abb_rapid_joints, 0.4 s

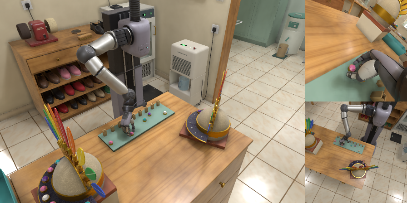R joints 109 71 25 111 28 58 -32, 434 -374 29, 25 10 -96, 37 -93 0, 17, tips 13 19 105, 13 60 105, 5 37 62, -8 34 55. Torso joints 766. Base. Camera 1130 -859 839, -60 55 -58, 68 73 -1
MoveAbsJ [109.2,71.0,25.5,111.3,27.6,57.5,-32.3], vmax, fine, tool0;
g_MoveTo 16.8;
Set_thumb [12.7,18.7,104.6];
Set_index [12.7,59.6,105.3];
Set_middle [4.8,36.6,62.4];
Set_ring [-8.4,33.6,55.1];
Set_torso [766.2];
Set_base [0.0,0.0,0.0];

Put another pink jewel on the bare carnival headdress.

MoveAbsJ [108.4,70.5,25.6,110.8,27.2,57.1,-31.4], vmax, fine, tool0;
g_MoveTo 10.9;
Set_thumb [12.7,23.3,104.6];
Set_index [12.7,55.1,105.3];
Set_middle [5.2,36.6,62.2];
Set_ring [-8.4,33.7,54.9];
